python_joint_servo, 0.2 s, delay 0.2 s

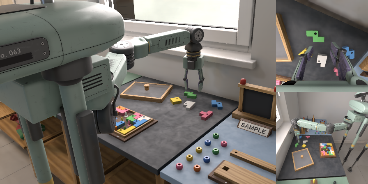R joints -40 100 94 59 79 91 -39, 871 120 70, 0 -1 -100, 35 -94 1, 53. Torso joints 604. Base. Camera -141 -576 590, 63 67 -40, 70 -71 -8
arm.servo_j([-0.702, 1.740, 1.644, 1.028, 1.380, 1.596, -0.678])
arm.gripper.move(0.053)
torso.move(0.604)
base.move(0.000, 0.000, 0.000)

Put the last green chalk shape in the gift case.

arm.servo_j([-0.668, 1.743, 1.688, 0.935, 1.359, 1.584, -1.324])
